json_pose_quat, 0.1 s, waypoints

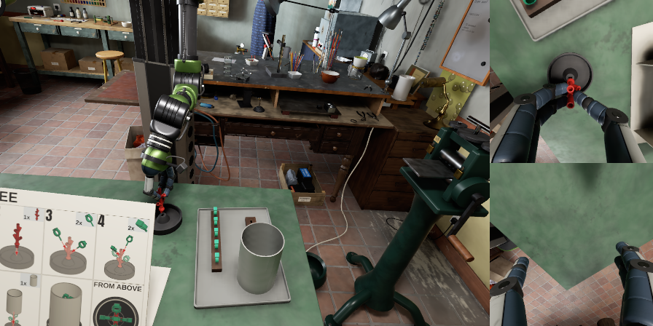R 699 -198 204, 1 0 -100, 95 -31 1, 126, tips 0 -75 146, 12 74 147, -12 74 147. L 543 326 113, 0 -3 -100, 99 -16 1, 5, tips 0 10 145, 12 -12 146, -12 -11 147. Base. Camera 1060 661 631, -82 -16 -56, -25 97 9
{"right": {"position": [0.699, -0.198, 0.204], "rotation": [0.002, 0.809, 0.588, 0.002], "gripper": 0.126, "thumb": [0.000, -0.075, 0.146], "index": [0.012, 0.074, 0.147], "middle": [-0.012, 0.074, 0.147]}, "left": {"position": [0.543, 0.326, 0.113], "rotation": [0.011, 0.761, 0.649, -0.007], "gripper": 0.005, "thumb": [0.000, 0.010, 0.145], "index": [0.012, -0.012, 0.146], "middle": [-0.012, -0.011, 0.147]}, "base": [0.000, 0.000, 0.000]}

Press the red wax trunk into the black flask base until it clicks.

{"right": {"position": [0.700, -0.198, 0.203], "rotation": [0.003, 0.809, 0.588, 0.003]}, "left": {"position": [0.541, 0.326, 0.103], "rotation": [0.009, 0.758, 0.652, -0.007], "gripper": 0.000, "thumb": [0.000, 0.002, 0.141], "index": [0.012, -0.006, 0.143], "middle": [-0.012, -0.003, 0.144]}}
